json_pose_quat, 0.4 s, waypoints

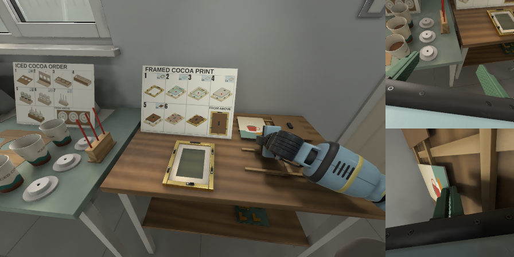R 599 -477 21, 73 -39 -56, -49 26 -83, 5. L 472 328 198, 67 -48 -56, -67 -72 -18, 110. Base. Camera 235 -30 431, 76 -28 -58, -35 -94 0
{"right": {"position": [0.599, -0.477, 0.021], "rotation": [0.240, -0.453, 0.757, -0.404], "gripper": 0.005}, "left": {"position": [0.472, 0.328, 0.198], "rotation": [0.092, 0.806, -0.361, 0.460], "gripper": 0.110}, "base": [0.000, 0.000, 0.000]}

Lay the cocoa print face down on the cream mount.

{"right": {"position": [0.614, -0.488, 0.115], "rotation": [0.234, -0.463, 0.754, -0.403], "gripper": 0.000}}
